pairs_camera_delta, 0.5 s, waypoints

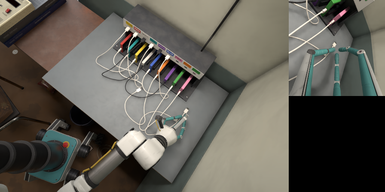R 178 102 817, 57 -33 75, 81 34 -47, 14, tips 0 -13 199, 11 7 199, -11 7 200. Base. Camera 841, 8 -31 -95

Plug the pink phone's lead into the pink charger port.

position x=+17 y=-19 z=+40 rotation rx=+0.7 ry=-2.9 rz=-9.7 grip=+1 thumb thumb_x=+0 thumb_y=-1 thumb_z=+1 index index_x=+0 index_y=+0 index_z=+0 middle middle_x=-1 middle_y=+0 middle_z=+0 | base forward=+0 left=-1 turn_left=+0.0
